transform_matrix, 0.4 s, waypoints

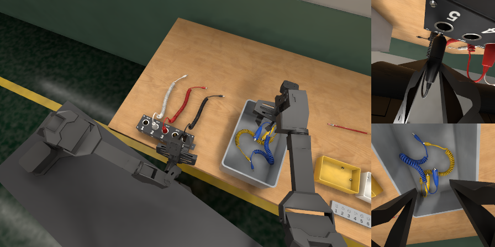R 514 -212 177, 0 -1 -100, -18 98 -1, 56. L 333 28 106, 91 26 -33, -28 96 0, 20. Camera 145 -146 849, 29 25 -92, 58 -81 -4
right matrix: -0.983 -0.181 -0.003 0.514 -0.181 0.983 -0.009 -0.212 0.004 -0.009 -1.000 0.177; gripper: 0.056
left matrix: -0.316 -0.279 0.907 0.333 -0.091 0.960 0.264 0.028 -0.944 0.001 -0.329 0.106; gripper: 0.020

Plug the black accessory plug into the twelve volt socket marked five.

right matrix: -0.983 -0.181 -0.004 0.514 -0.181 0.983 -0.010 -0.212 0.006 -0.009 -1.000 0.177
left matrix: -0.315 -0.278 0.908 0.333 -0.097 0.961 0.260 0.027 -0.944 -0.006 -0.329 0.098; gripper: 0.010
